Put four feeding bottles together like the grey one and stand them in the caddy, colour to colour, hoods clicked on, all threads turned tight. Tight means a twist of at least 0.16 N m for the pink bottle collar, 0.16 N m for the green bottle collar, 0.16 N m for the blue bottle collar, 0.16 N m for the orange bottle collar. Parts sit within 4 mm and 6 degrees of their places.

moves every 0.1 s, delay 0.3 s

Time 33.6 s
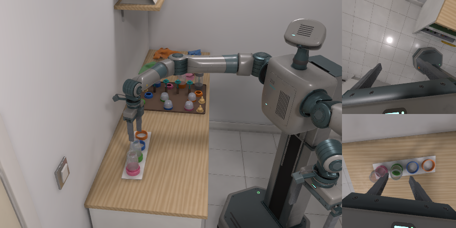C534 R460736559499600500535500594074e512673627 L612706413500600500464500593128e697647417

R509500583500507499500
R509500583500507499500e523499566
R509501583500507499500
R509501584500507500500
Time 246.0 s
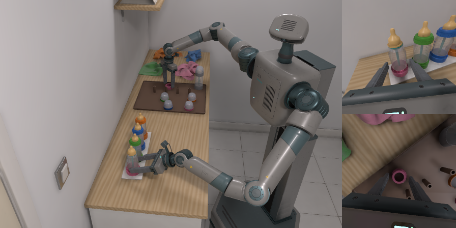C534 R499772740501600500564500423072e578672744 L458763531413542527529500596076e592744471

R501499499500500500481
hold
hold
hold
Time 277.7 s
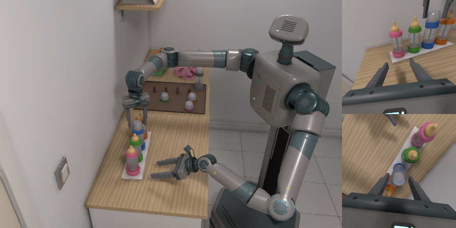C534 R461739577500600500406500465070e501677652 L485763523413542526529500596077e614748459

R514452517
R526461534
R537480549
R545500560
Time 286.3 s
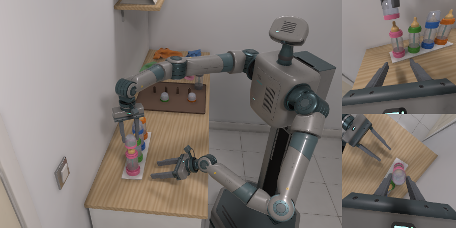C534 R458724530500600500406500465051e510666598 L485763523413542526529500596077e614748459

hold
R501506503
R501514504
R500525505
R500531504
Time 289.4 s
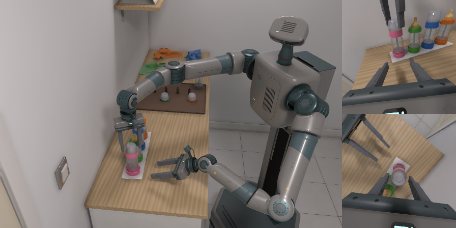C534 R458739532500600500406500465070e508674601 L485763523413542526529500596077e614748459

R505448519
R508455537
R512470553
R515487568
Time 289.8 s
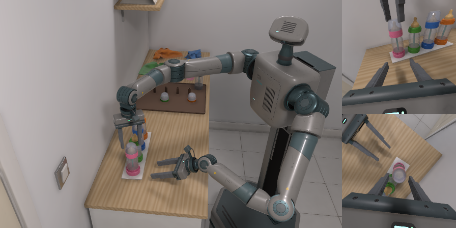C534 R458732532500600500406500465070e508670602 L485763523413542526529500596077e614748459

R517498576
R518505581
R519510582
R519512582
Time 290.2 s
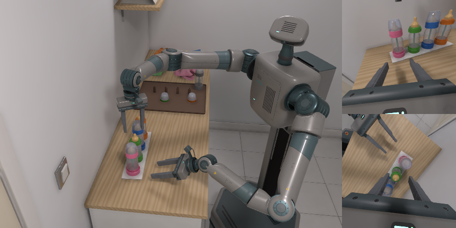C534 R461720547499600500406499465070e503665622 L485763523413542526529500596077e614748459

R519514581
R519515581
R519516581
R519516581
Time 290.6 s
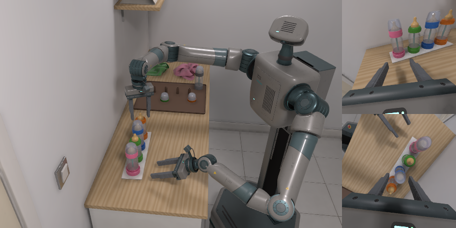C534 R466722575499600500406499465070e502668652 L485763523413542526529500596077e614748459

R519515581
R519515581
R519514580e539506566
R519514580
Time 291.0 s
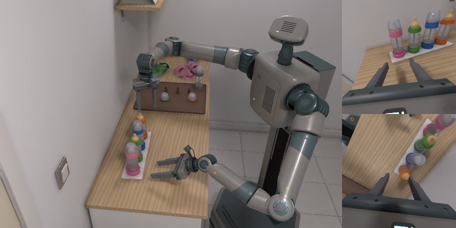C534 R472728603499600499406499465070e508672680 L485763523413542526529500596077e614748459

R519514580
R519515579
R518514579
R518515579
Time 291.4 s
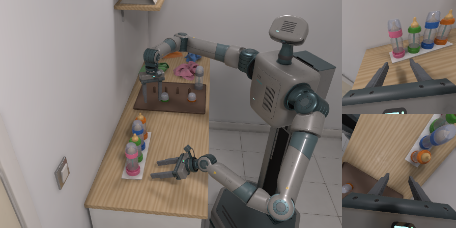C534 R478733630499600499406499465070e521674704 L485763523413542526529500596077e614748459

R518516579
R518519578
R518522576
R517528573
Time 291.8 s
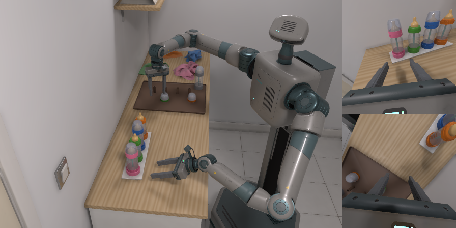C534 R484738658500600499406499465070e539676723 L485763523413543526529500596077e614748459

R516535567
R513536552
R509533533
R505523516
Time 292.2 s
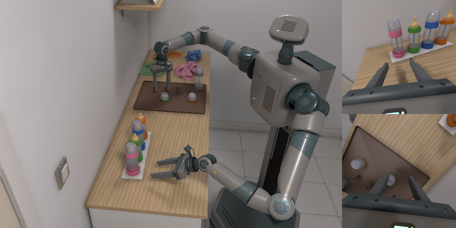C534 R489746685500600499406500465070e558676735 L485763523413542526529500596077e614748459

hold
R501503501
hold
hold
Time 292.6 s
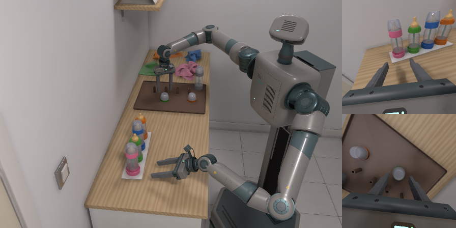C534 R492758699500600500406500465070e566676739 L485763523413543526529500596077e614748459

hold
hold
R501498498
R501498497
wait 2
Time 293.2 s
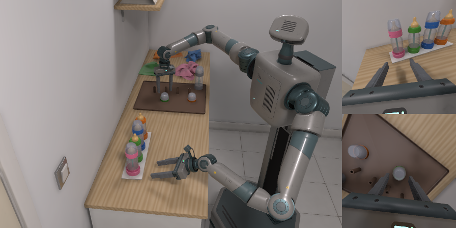C534 R492759699500600500406500465070e566676739 L485763523413543526529500596077e614748459

hold
R501508499
R501518499
R502524499
R501522499
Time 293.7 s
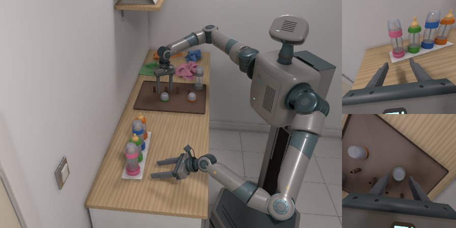C534 R492759699500600500406500465070e566676739 L485763523413543526529500596077e614748459

R501514499
hold
hold
R502499499500500500480
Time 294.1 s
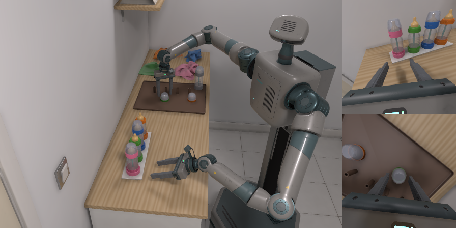C534 R492766699500600500406500465070e564677739 L485763523413543526529500596077e614748459

hold
hold
hold
hold
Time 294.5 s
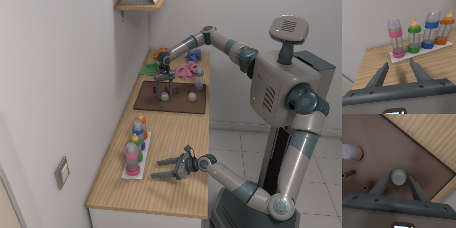C534 R492768699500600500406500465053e564677738 L485763523413542526529500596077e614748459

hold
R501490500
R501479498
R499460491
R497446480
R493441465
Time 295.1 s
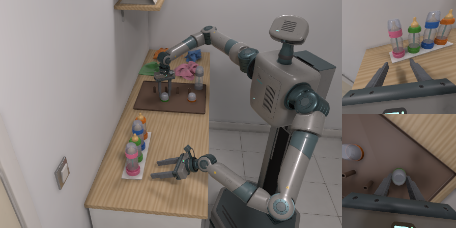C534 R492768699500600500406500465051e564677738 L485763523413543526529500596077e614748459

R490444451
R487453440e457500478 Le499500500
R486461433
R485467429
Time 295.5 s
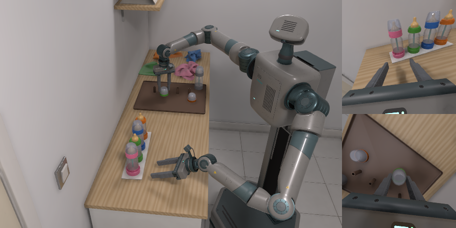C534 R491752693500600500406500465051e563676738 L485763523413542526529500596077e614748459

R485472426
R485477425
R484480424
R484482424e448492447
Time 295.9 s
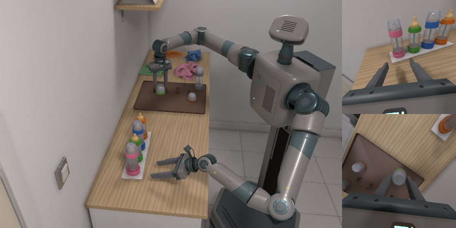C534 R486738671500600500406500465051e548676730 L485763523413543526529500596077e614748459

R485482424
R485482424
R485482424
R484483424
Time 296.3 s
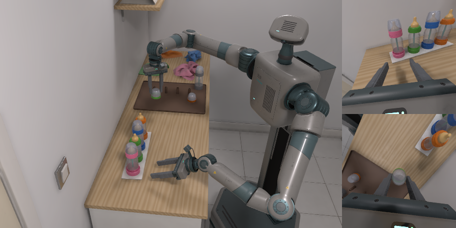C534 R480731646500600500406500465051e529675714 L485763523413543526529500596077e614748459

R484482423
R484482423
R485483423
R485484424
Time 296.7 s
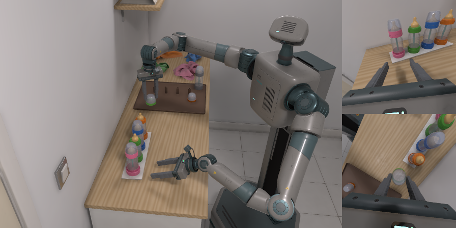C534 R475725620501600500406501465051e514671693 L485763523413542526529500596077e613748459

R484486424
R484488423
R484493423
R485502426
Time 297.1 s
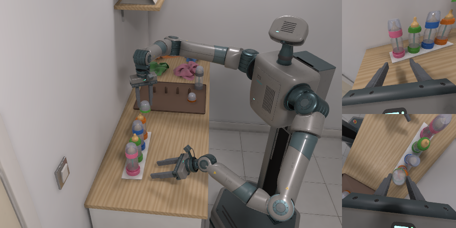C534 R469720593501600500406501465051e505668668 L485763523413542526529500596077e614748459

R486512433
R490519452
R494521473
R497516491
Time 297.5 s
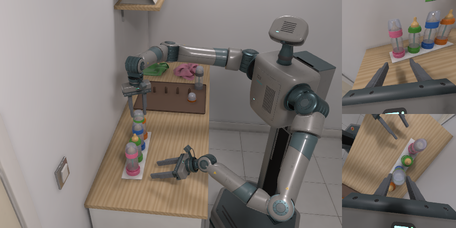C534 R463717566501600500406501465051e501665641 L485763523413542526529500596077e614748459

hold
hold
hold
hold
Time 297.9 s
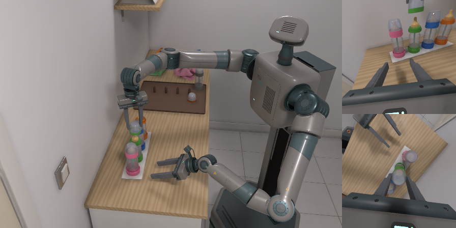C534 R460724553501600500406501465051e502668627 L485763522413542526529500596077e614748459

hold
hold
R501499502
R501499503
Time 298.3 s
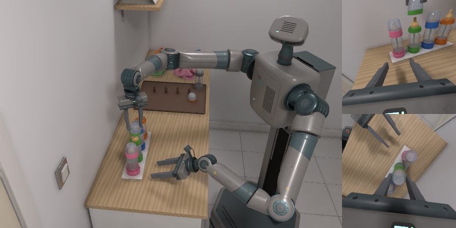C534 R460724553500600500406500465051e502668627 L485763523413542526529500596077e614748459

hold
hold
hold
R501506501
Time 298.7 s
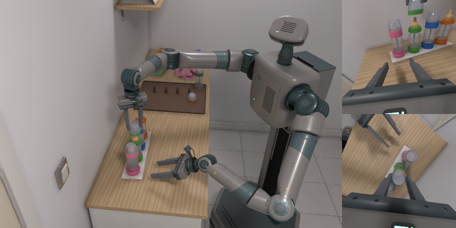C534 R460724554500600500406500465051e502668628 L485763523413542526529500596077e614748459

R500514501
R500525501
R500531501
R500529501
R501524501
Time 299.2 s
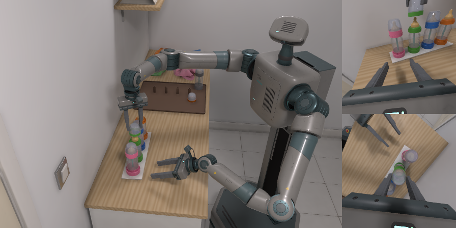C534 R460726554500600500406500465051e502669628 L485763523413542526529500596077e614748459

R501518501
R502517501
R501518501
R501521501
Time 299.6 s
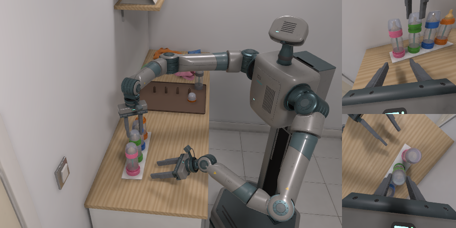C534 R460736554500600500406500465052e501675628 L485763523413542526529500596077e614748459

R500521502
R501519502
R501518502
R501518502501500499495
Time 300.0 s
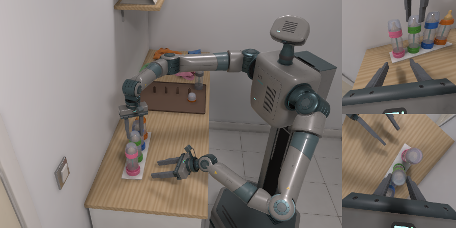C534 R460738554499600499406499466054e501676628 L486763523413542526529500596077e614748459

R501517502
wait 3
R501509502
R501502502501500499516
R501500502
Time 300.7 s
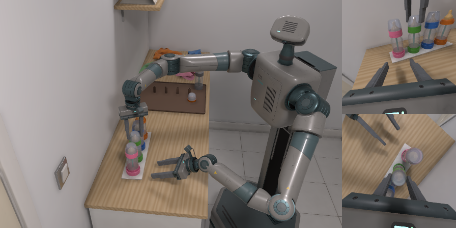C534 R460738554499600499406499465054e501676628 L486763523413542526529500596077e613748459

hold
hold
hold
hold
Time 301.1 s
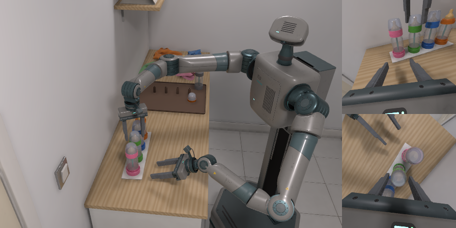C534 R459740554500600500406501465070e501677628 L485763523413543526529500596077e613748459

hold
hold
hold
hold
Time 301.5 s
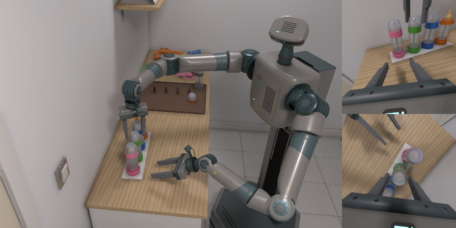C534 R460738554500600500406500465070e501676628 L485763523413542526529500596077e614748459

hold
R501490501
R502480502
R505463508
R511454518
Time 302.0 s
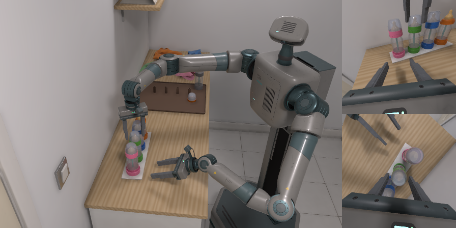C534 R460739554500600500406500465070e501676628 L485763523413542526529500596077e614748459

R520460536
R530477553
R536495566e503500574
R538506570
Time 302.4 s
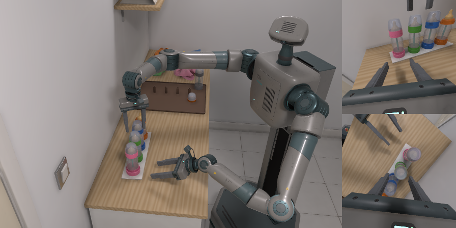C534 R462727557500600500406500465070e501671631 L485763523413542526529500596077e614748459

R539511571
R540514570
R540514569
R540515569
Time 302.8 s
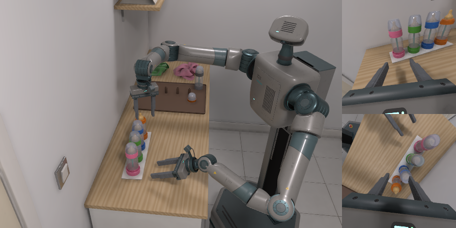C534 R473724579499600500406499465070e502669655 L485763523413542526529500596077e614748459

R539515569
R539515569
R539514569
R539514569e545505565
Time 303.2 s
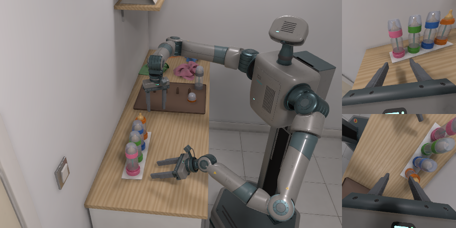C534 R486729602499600500406499465070e508672680 L485763523413542526529500596077e614748459

R540514569
R539514569
R539514568
R539514568
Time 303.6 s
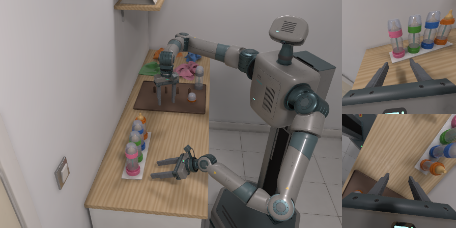C534 R498734626499600500406499465070e521675704 L485763523413542526529500596077e614748459

R539513567
R539514567
R539514567
R539515567
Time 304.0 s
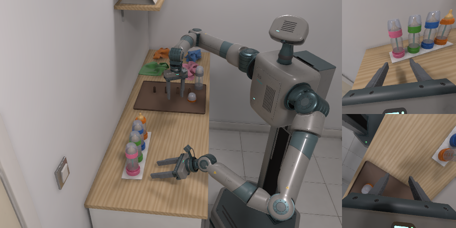C534 R511739650500600500406500465070e542676725 L485763523413543526529500596077e614748459

R538517567e584492529
R538520565e582492521
R535525562e577493515
R532528556
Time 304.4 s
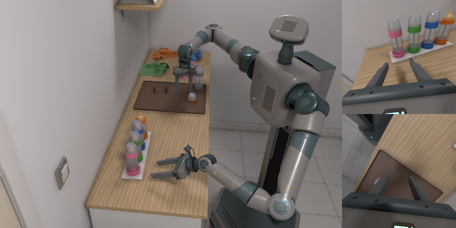C534 R524745674500600500406500465070e570674741 L485763523413542526529500596077e614748459

R524528542
R516524525
R508515511
hold
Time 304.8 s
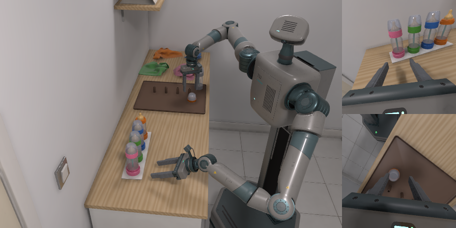C534 R535754695500600500406500465070e598671747 L485763523413542526529500596077e614748459

hold
hold
hold
R501499500
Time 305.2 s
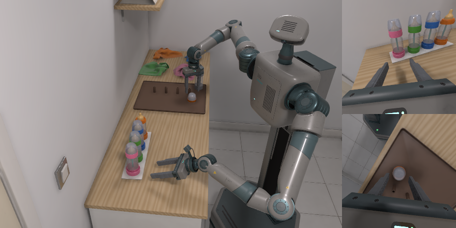C534 R537759699500600500406500465070e604670748 L485763523413543526529500596077e613748459

R501501500
R501509499
R501517498
R501522498
R501522499
R501515500
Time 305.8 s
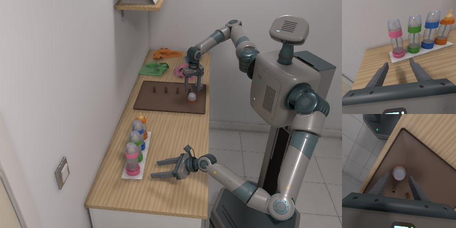C534 R538760699500600500406500465070e604670748 L485763523413542526529500596077e613748459

hold
hold
R501499499500500500480
hold
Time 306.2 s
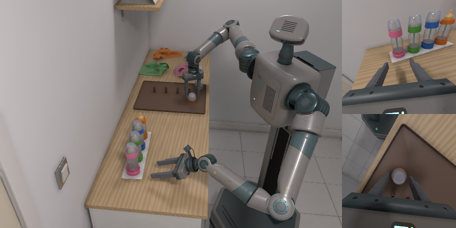C534 R538768699500600500406500465070e601670747 L485763523413543526529500596077e613748459

hold
hold
hold
hold
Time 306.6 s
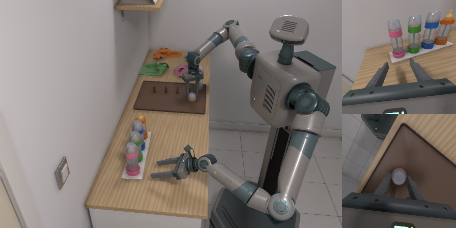C534 R537768699500600500406500465053e600670747 L485763523413542526529500596077e613748459

hold
hold
R502499498
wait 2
R501498499
Re501503501
hold
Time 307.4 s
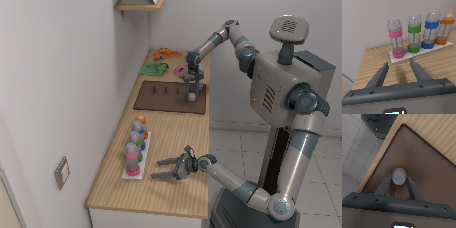C534 R538768699500600500406500465052e600670747 L485763523413543526529500596077e613748459

hold
R501491499
R499481497
R490469485
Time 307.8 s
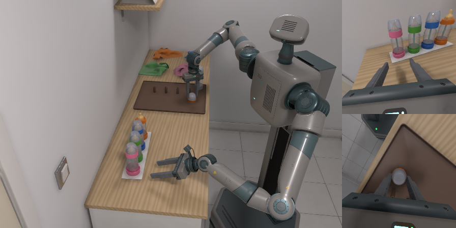C534 R538768699500600500406500465052e600671747 L485763523413542526529500596077e614747459

R480461472
R470460458
R463463450
R460468445
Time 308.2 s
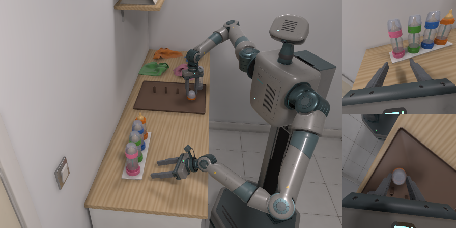C534 R536761696500600500406500466052e600671747 L485763523413542526529500596077e614747459

R459471442
R458473441
R458474441
R458476441
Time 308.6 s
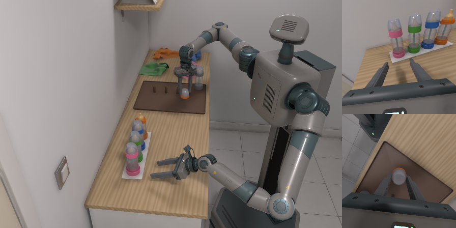C534 R523749679500600500406501465052e581673744 L485763523413543526529500596077e614747459

R457476441
R457477441e432499454
R457477441e437494450 Le499501500
R458477441
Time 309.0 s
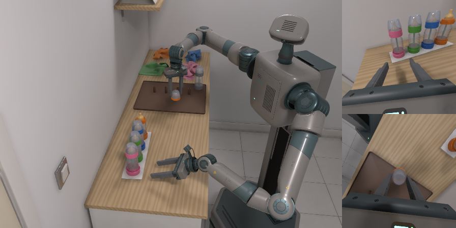C534 R508741659501600501406501465052e554676733 L485763523413543526529500596077e614747459

R457476441
R457477440
R457478440
R457479440
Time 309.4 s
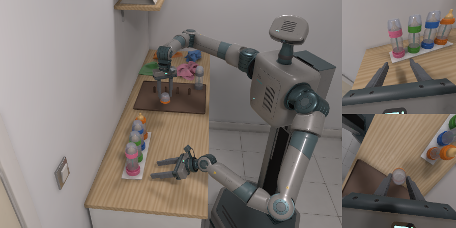C534 R493733639501600500406501465052e532675717 L485763523413543526529500596077e614748459

R457480441e464489437
R458484442e468488435
R461488445
R469496457
